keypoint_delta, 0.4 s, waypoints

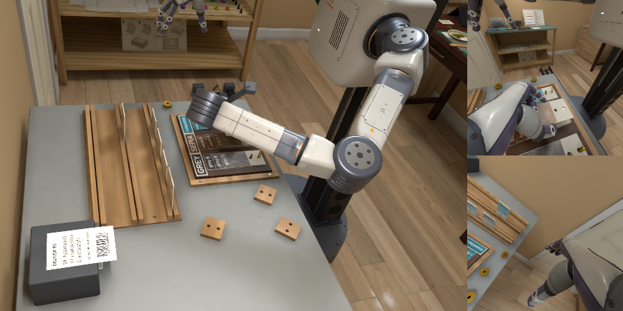R -47 539 1086, 0 100 0, -95 0 -30, 96, tips 15 -12 123, 21 106 124, 4 106 125, -13 107 122, -28 104 102. L 123 675 852, 56 81 17, 29 1 -96, 32, tips 16 -15 124, 15 -80 126, 6 -44 67, -10 -42 59, -21 -41 54. Camera 731, 11 67 74, 99 -17 0

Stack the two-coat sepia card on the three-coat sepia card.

R500500500 L500505501496500514504500486t501494499i500505500m500500500r500500500l501501501
